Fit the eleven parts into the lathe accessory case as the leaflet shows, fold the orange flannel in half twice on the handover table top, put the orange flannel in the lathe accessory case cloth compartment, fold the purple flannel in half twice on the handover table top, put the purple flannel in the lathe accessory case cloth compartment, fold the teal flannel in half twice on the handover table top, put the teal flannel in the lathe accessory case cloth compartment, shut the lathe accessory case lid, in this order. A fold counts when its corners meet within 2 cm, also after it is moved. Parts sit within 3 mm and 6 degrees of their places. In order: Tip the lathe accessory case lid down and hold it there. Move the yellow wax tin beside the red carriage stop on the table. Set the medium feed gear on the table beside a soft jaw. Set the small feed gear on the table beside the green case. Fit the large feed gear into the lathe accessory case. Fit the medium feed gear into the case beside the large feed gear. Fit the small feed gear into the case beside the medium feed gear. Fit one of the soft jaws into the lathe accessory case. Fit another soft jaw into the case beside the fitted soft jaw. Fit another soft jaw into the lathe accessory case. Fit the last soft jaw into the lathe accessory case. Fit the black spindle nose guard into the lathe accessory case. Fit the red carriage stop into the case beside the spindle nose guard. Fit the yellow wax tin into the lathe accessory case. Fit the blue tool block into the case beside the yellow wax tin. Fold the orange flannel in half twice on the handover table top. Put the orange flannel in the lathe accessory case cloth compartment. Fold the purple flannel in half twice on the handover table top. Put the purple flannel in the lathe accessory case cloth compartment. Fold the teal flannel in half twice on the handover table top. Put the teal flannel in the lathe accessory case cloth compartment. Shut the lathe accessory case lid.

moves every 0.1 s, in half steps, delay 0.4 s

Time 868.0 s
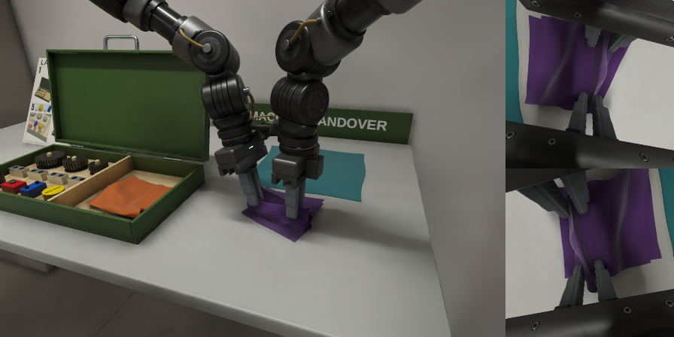C525 R517584378500600500550500587022e549478341 L499584389525596486450500414013e434483418

R500468500 L501468498e503474511
R500468500 L500466500
R500470500 L500470500
R500480500 L500480500
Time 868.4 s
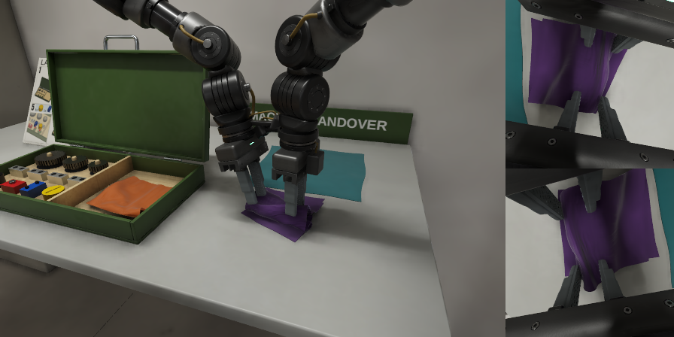C525 R517581378500600500550500587028e550475342 L499581389525596486450500414027e434481419

R500492500500500500503 L500494500500500500503
hold
L500500500
hold
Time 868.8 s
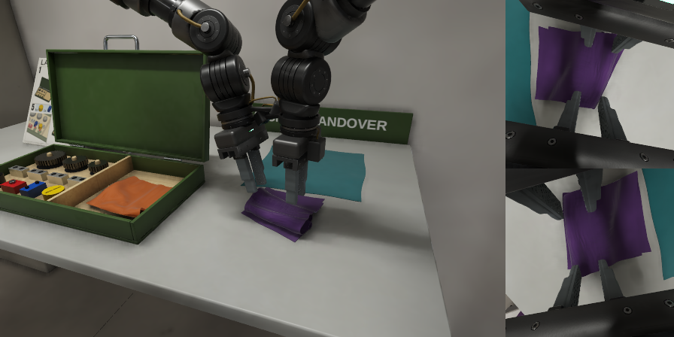C525 R517575378500600500550500587028e553471343 L499575389525596486450500414027e434476422

hold
hold
R510502517501500502493 L494502492503504505493
R519506535505500505486 L488504484504508507486
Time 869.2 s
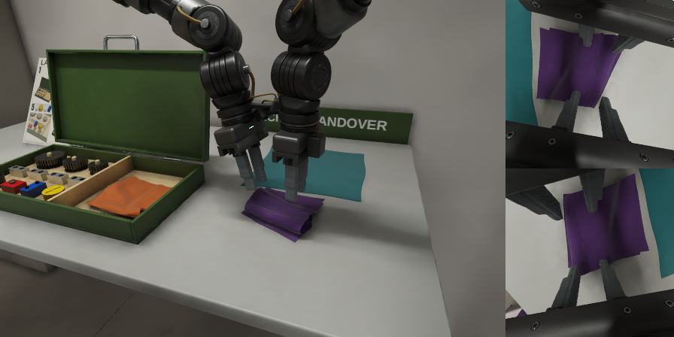C525 R517574379500600500550500587031e553471343 L499574389525596486450500414030e434476422

R527508543504502507500 L485506479506512510500
R526508541504500507486 L486506482506512508494
R524508540504500507500 L486506482506512508500
R521512537505500505500 L486508484507510510500
R516518532505500505500 L490514485507512510500
